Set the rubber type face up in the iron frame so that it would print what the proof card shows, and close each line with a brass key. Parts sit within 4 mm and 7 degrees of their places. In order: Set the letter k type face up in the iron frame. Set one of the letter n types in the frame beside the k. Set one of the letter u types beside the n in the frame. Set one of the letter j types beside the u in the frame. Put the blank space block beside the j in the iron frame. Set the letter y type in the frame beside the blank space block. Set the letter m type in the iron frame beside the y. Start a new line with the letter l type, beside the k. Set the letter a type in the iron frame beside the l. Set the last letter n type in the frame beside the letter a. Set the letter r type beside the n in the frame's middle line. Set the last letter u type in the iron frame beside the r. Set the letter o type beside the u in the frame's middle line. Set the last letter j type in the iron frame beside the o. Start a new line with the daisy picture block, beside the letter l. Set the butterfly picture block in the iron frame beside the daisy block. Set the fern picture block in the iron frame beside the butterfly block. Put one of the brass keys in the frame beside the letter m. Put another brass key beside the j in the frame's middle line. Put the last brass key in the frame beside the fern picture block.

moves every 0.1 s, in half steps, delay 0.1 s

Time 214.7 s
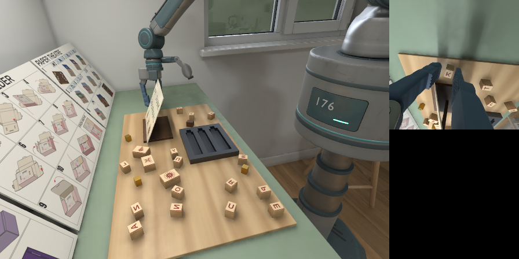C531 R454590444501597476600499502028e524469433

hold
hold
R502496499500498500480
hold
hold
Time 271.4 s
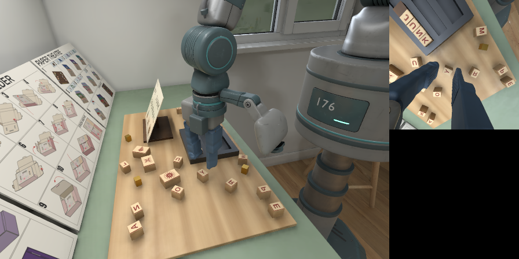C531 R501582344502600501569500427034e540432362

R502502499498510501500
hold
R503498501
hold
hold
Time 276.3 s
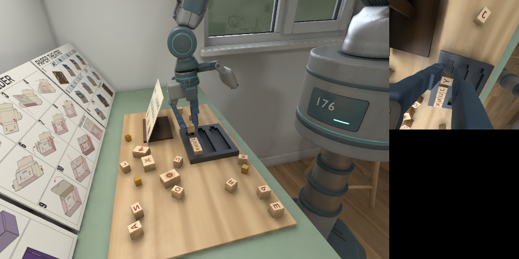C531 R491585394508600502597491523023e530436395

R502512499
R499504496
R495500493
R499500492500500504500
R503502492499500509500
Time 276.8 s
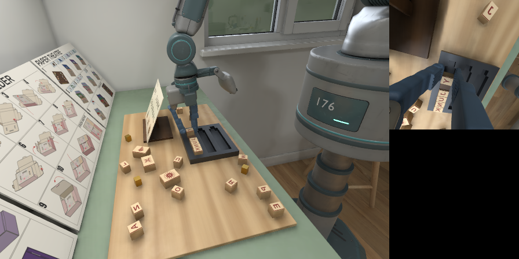C531 R490587393508600501597492523023e530438394

R505504491497500510500
R505506491497500510500
R505502496
hold
hold
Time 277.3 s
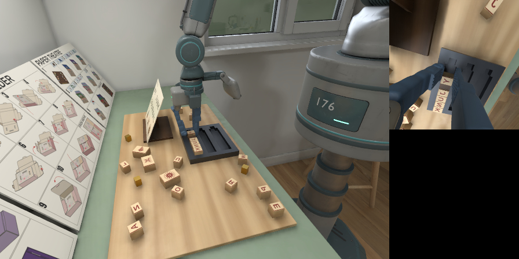C531 R491589392501600500597499523023e530437394

R504496500500498500510
R507496501500500500506
hold
hold
hold
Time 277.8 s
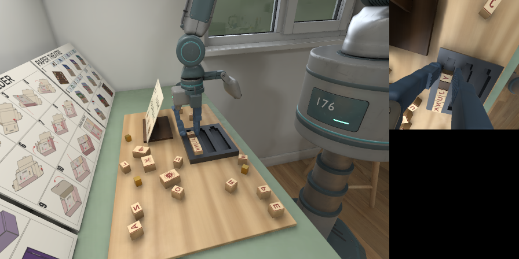C531 R492589392501600500597499523029e530437394

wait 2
R506474498498502501500
R509454496499512503505
R515458490501540502500
R519474482500568500500
R520484475499584498500
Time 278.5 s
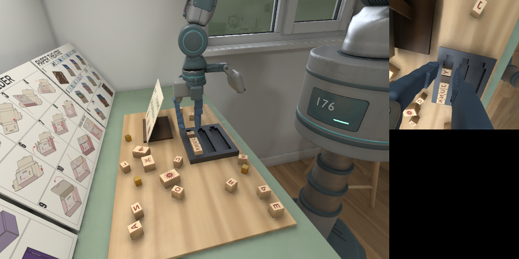C531 R494582391500600500600500502034e535430393

R523488471499590498500
R528490467500592500500
R529490465500592500500
R529494465497592499500
R527496465498592501500
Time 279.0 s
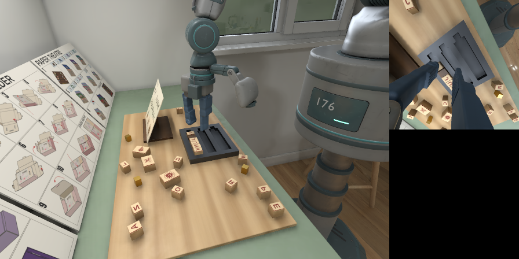C531 R500579382501600500567500426034e538427387

R530496467498592501500
R529496465498592501500
R529496465499592498500
R529498465499592498500
R529498465498592501500
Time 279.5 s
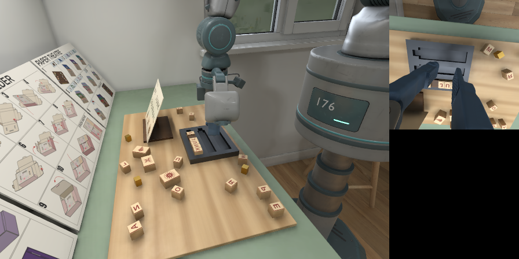C531 R507579373501600500486500401034e540425380

R529498465498592501500
R529498465500592500500
R530500467500592500500
R528500467500592500500
R526500468498590501500
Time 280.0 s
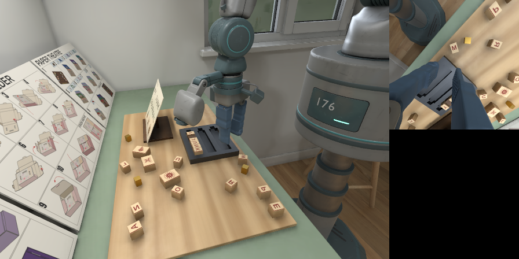C531 R514579364501600500415501448034e543424373

R525502471498588501500
R522506474500582500500
R515508483499564498500
R511510489499546498500
R507508495500524500500
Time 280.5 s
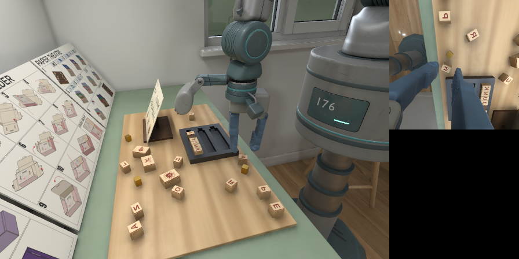C531 R519581357501600499402501518034e544425368

R503506497500508500500
R502502499
hold
hold
hold
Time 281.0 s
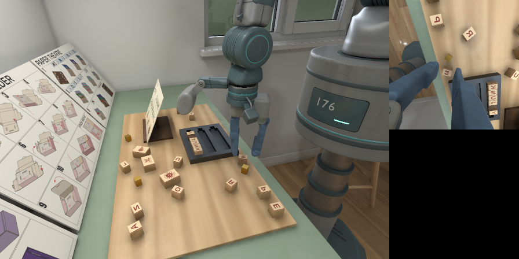C531 R520583357501600500403501525034e543426367

hold
R500512500
R500526500501498502500
R503534501
R506534500
R508524499
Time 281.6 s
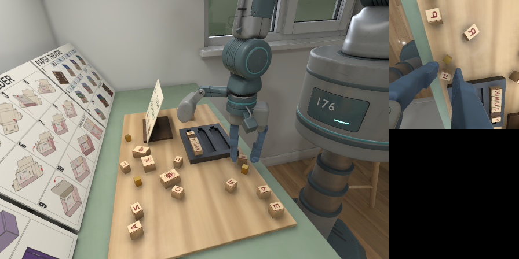C531 R520590357501600500403501524034e539432365

R508510499
hold
R504498500
R503498501500500500480
hold
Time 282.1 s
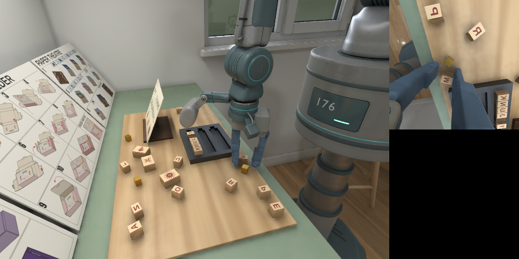C531 R521591357500600500403500524034e539433365

hold
hold
hold
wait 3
R502472499
R503450501500496500500
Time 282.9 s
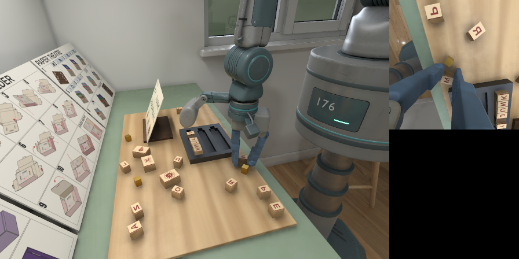C531 R521591357501600500403501524023e540431365

R501450514500468500500
R499464529500436500500
R491476538501416502500
R487484544501410502500
R486490546501408502500
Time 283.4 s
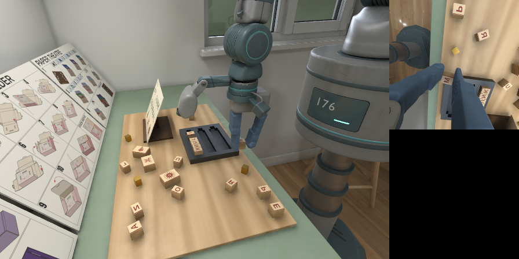C531 R519581363500600500403500474023e543424373

R484492547499408503500
R483494548499408503500
R480496547498408501500
R477498546498406501500
R477498544498406501500
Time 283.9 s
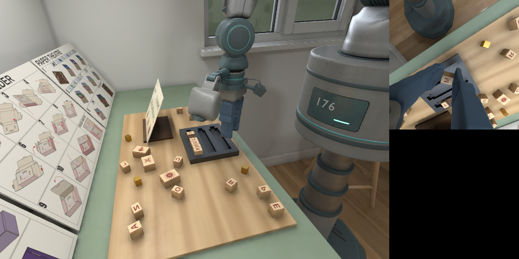C531 R514580375500600497458497409023e540424384

R474498543500406500500
R472498539500406500500
R470500538500406500500
R470500538500408500500
R467500537499408498500
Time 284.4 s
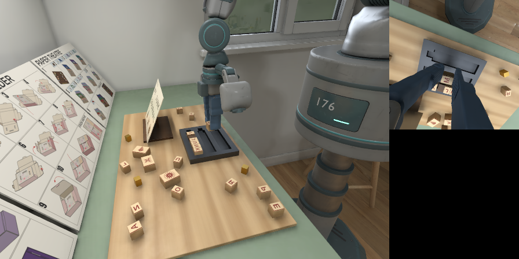C531 R505580387503600496544495410023e537426393

R464500534499406498500
R463502532499406498500
R464502529500408500500
R465502525500412500500
R469502519502418499500
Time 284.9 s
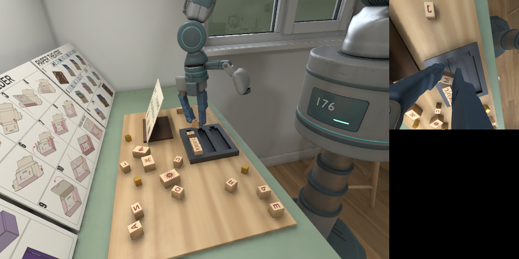C531 R495581395508600498597492477023e533432397

R477502513502434499500
R486502508502454499500
R493502505500476500500
R498500501501492502500
R500498500501498502500
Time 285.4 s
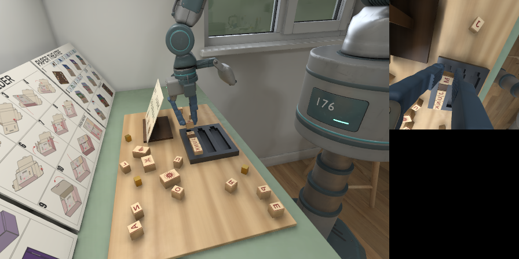C531 R490582398509600502597491522023e531434397

hold
hold
hold
hold
R504510499
R505520496
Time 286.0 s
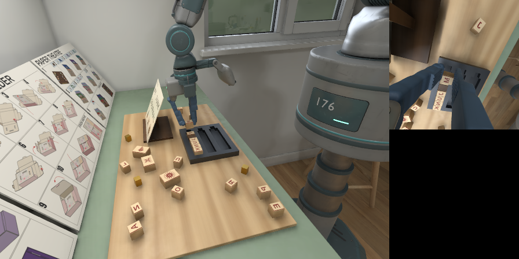C531 R490583398509600502597491523023e531435397

R504516490
R505506485
R504504490
R502506495
R497504499
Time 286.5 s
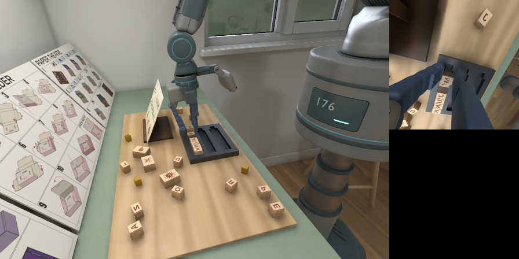C531 R490587396509600502597491523023e529438396

R495500498498500501500
R499500498498500505500
R502502499497500510500
R503502501498500512500
R505502502499500509500
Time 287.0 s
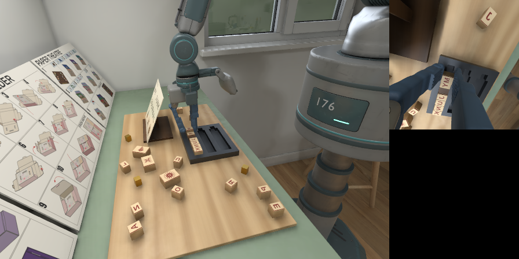C531 R490588396503600500597497523023e530437396

R505500502
hold
hold
R504498500500500500510
R507498501498500501506
hold
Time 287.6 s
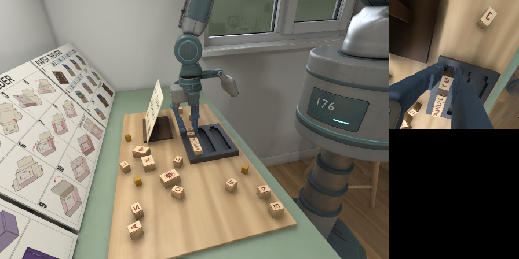C531 R490589396501600500597499523023e530437397

R506498500500500500500
R502496499
hold
hold
hold
R507476495
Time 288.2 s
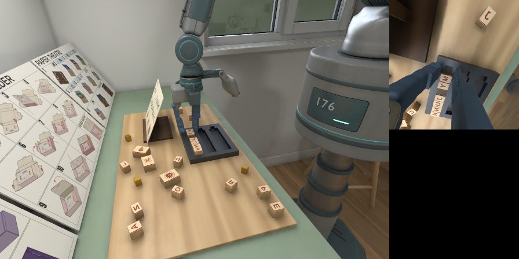C531 R491589397501600500597499523029e530437397

R510454483501504502505
R517456450501516502500
R522472416500528500500
R515484393499536498500
R504488386499540498500
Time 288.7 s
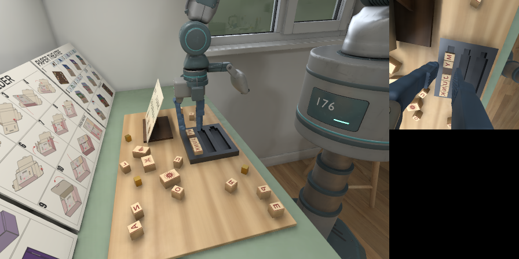C531 R494580380500600500600499504034e535430386

R485492387497544499500
R465496396498546501500
R438500410498548501500
R415500428498550501500
R400502456497548499500
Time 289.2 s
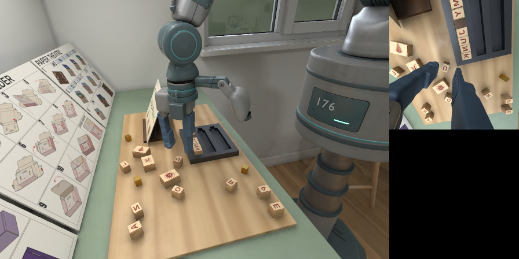C531 R481580355501600501592499461034e534437371

R392502478498544501500
R392502498498538501500
R400504510499534503500
R420506515499526503500
R444504516499518503500
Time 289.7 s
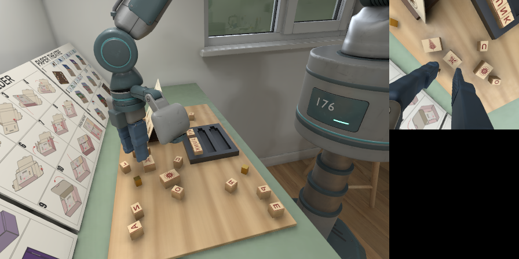C531 R454582353502600500573499432034e525456373

R471502509499510503500
R491500504
hold
hold
hold
hold
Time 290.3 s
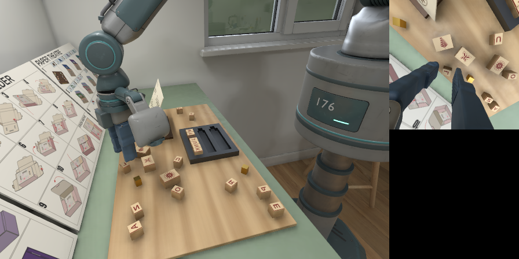C531 R450582354501600500570499428034e523459374

hold
R503512501500498500500
R501528502
R501538502500498500500
R499534503
R499522503
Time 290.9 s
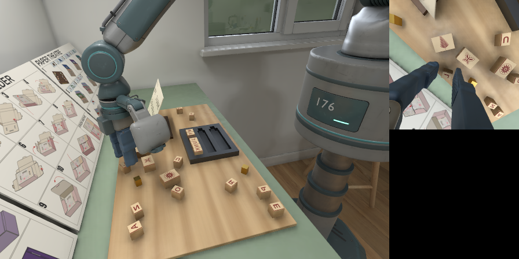C531 R450589355502600500571499430034e521465374

R497508503
hold
R503498501
R504496500501500502480
hold
